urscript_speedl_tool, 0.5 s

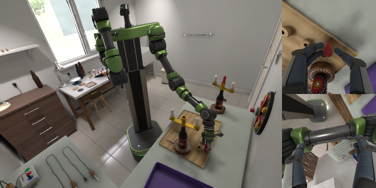R -241 214 902, 0 100 0, 28 0 -96, 126, tips 0 -75 146, 12 74 147, -12 74 147. L 341 833 570, 0 100 0, -17 0 -99, 28, tips 0 23 145, 12 -22 147, -12 -22 147. Base. Camera 1662, -7 53 85, 99 13 0

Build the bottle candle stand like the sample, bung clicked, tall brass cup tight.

speedl(in_tool([0.000, 0.000, 0.000, 0.00, 0.00, 0.00]), a=5) # right
rq_move(0) # right
set_thumb([0.000, 0.000, 0.000]) # right
set_index([0.000, 0.000, 0.000]) # right
set_middle([0.000, 0.000, 0.000]) # right
speedl(in_tool([0.002, 0.001, 0.009, 0.00, 0.00, 0.00]), a=5) # left
rq_move(199) # left
set_thumb([0.000, 0.000, 0.000]) # left
set_index([0.000, 0.000, 0.000]) # left
set_middle([0.000, 0.000, 0.000]) # left
set_base([0.000, 0.000, 0.000])
